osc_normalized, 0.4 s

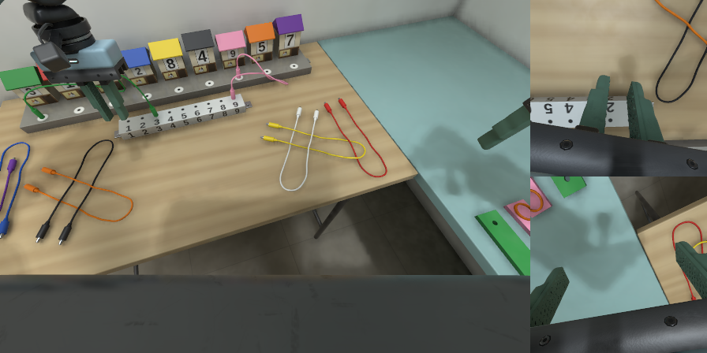R 428 -391 185, 8 1 -100, -7 100 1, 110. L 538 296 125, -20 -2 -98, -9 100 -1, 20. Base. Head 0 60. Camera 213 0 444, 50 0 -87, 0 -100 0

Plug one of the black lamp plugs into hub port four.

[0.000, 0.000, 0.000, 0.000, 0.000, 0.000, -1.00, -0.340, 0.455, -0.052, -0.030, 0.443, -0.039, 0.64, 0.000, 0.000, 0.000, 0.000, 0.000]
